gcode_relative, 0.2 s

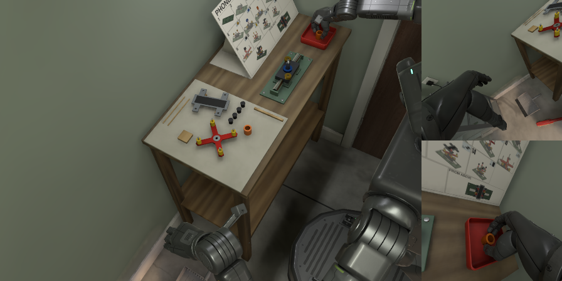R 523 -564 854, 4 -2 -100, 84 -54 5, 29, tips 14 23 124, 23 67 125, 6 68 125, -10 42 56, -22 41 51. L 395 428 988, 0 0 -100, -100 0 0, 96, tips 15 12 123, 21 -106 124, 4 -106 125, -13 -107 122, -28 -104 102. Base. Camera 114 592 1926, 38 -40 -84, -82 -57 -10

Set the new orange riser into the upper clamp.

T1 G91 G1 X0.6 Y4.0 Z34.3 A0.0 B0.0 C0.0 S54.8
T1 M100 (thumb) -0.1 -9.8 0.0
T1 M100 (index) 0.0 11.1 0.0
T1 M100 (middle) 0.0 10.7 0.0
T1 M100 (ring) 0.0 -1.0 3.0
T1 M100 (little) -0.7 -0.2 3.1
